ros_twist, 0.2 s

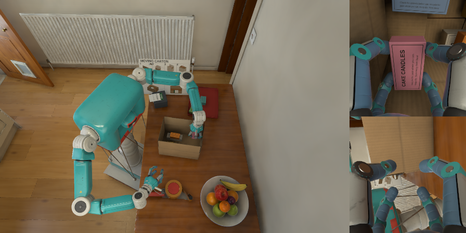R 425 -182 910, 1 94 -34, -70 -24 -67, 44, tips 0 -29 124, 29 0 123, 0 28 123, -29 0 124. L 522 172 892, -2 -1 -100, -46 -89 2, 51, tips 0 32 122, 33 0 122, 0 -33 122, -32 0 122. Base. Camera 682 -514 2129, -23 50 -83, 90 44 1

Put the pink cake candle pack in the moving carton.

right_twist: {linear: {x: 0.000, y: 0.000, z: 0.000}, angular: {x: 0.00, y: 0.00, z: 0.00}}
right_gripper: {position: 0.044}
right_thumb: {thumb_x: 0.000, thumb_y: 0.000, thumb_z: 0.000}
right_index: {index_x: 0.000, index_y: 0.000, index_z: 0.000}
right_middle: {middle_x: 0.000, middle_y: 0.000, middle_z: 0.000}
right_ring: {ring_x: 0.000, ring_y: 0.000, ring_z: 0.000}
left_twist: {linear: {x: -0.002, y: -0.001, z: -0.270}, angular: {x: 0.00, y: 0.00, z: 0.00}}
left_gripper: {position: 0.036}
left_thumb: {thumb_x: 0.000, thumb_y: 0.000, thumb_z: 0.000}
left_index: {index_x: 0.000, index_y: 0.000, index_z: 0.000}
left_middle: {middle_x: 0.005, middle_y: -0.005, middle_z: 0.000}
left_ring: {ring_x: 0.000, ring_y: 0.000, ring_z: 0.000}
cmd_vel: {linear: {x: 0.000, y: 0.000}, angular: {z: 0.00}}
